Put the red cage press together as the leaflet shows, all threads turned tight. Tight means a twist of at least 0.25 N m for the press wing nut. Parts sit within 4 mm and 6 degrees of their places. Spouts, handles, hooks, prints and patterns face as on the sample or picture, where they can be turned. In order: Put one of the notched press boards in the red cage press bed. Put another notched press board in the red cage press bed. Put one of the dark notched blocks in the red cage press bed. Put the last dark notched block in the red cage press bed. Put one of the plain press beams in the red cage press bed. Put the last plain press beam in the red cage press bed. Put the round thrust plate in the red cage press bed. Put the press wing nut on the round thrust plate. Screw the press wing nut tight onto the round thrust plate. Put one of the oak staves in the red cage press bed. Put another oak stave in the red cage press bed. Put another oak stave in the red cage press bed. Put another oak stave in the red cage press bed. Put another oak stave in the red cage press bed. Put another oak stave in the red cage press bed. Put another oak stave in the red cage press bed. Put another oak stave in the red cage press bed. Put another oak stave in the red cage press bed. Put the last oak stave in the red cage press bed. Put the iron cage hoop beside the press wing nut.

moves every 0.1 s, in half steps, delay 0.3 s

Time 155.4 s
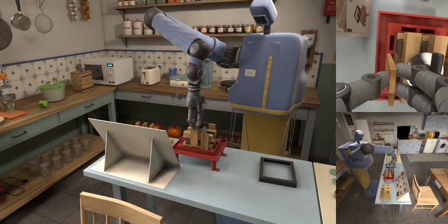C519 R528616534502600509541491591003t500487676i515513677m485513677e483490618

hold
hold
R505508504501500498500
R505518507
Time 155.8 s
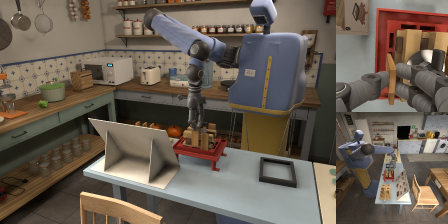C519 R529616534503600509541491591003t500487676i515513677m485513677e483491617

R503528505501500498500
R503530503
R504528501
R504520501
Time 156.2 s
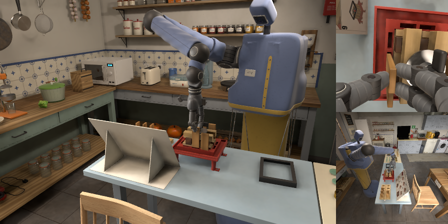C519 R529619534504600509541490591003t500487676i515513677m485513677e482493617

R503508500
hold
hold
hold
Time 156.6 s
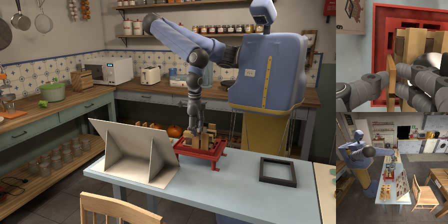C519 R530625535504599510541490591003t500487676i515513677m485513677e481496615

Rt500514494i500489496m500489496
Rt500500501i500499500m500499500
Rt500499500i500501500m500501500
Rt500498499i500503499m500503499
Rt500497499i500503500m500503500
Ri500503500m500503500
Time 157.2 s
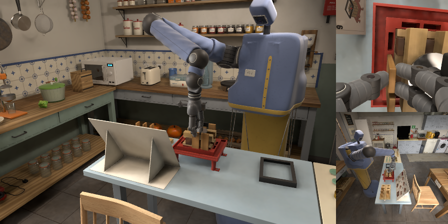C519 R529625534504599509541490591006t500485677i515514678m485514678e481497615

Rt500498500
Rt500498500i500502500m500502500
R504490501m500502500
R504474501t500498500
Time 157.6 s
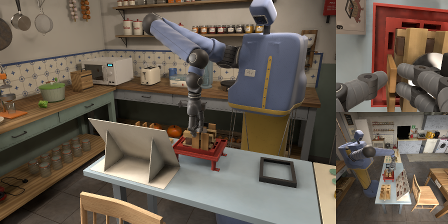C519 R529625534504599509541490591013t500482676i515517678m485517678e481497616

R502450504500494500500i500501500e508470512
R498422509500484500500
R485414524499474502500
R463426547499466502500
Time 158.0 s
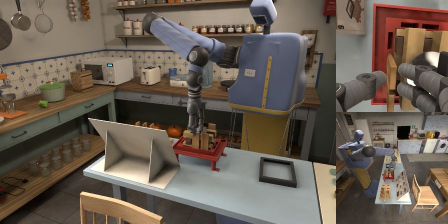C519 R530622534504599509541490591016t500480676i515519678m485519678e481496616

R439458572498456499500e481476591
R425496589498448499500e469496602
R421528596497442500500e463516600
R421542596499436502500e461526598
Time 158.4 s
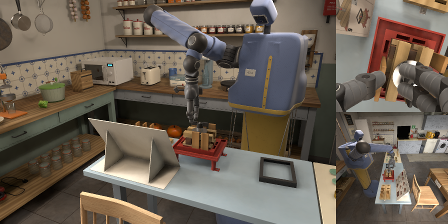C519 R524606541502600509521491597017t500479676i515519678m485519678e482486626

R421544593499434502500e467530598
R423544594500434503500e470534600
R423544594500434503500e472536604
R421544596500434503500e476540606
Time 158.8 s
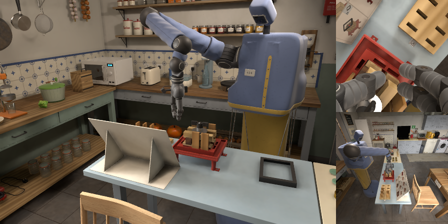C519 R507613561500600507478493597017t500479676i515519678m485519678e474487648

R421544596502438504500
R423544594502442504500
R428544588502446504500e480574607
R436544579502456504500e483584601
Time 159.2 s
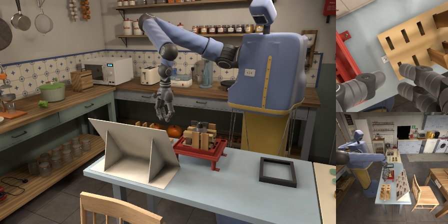C519 R490623581496600505436494577017t500479676i515519678m485519678e469494670

R448544564502466504500
R464544543503476503500
R481538523502486501500
R494530508e494532510
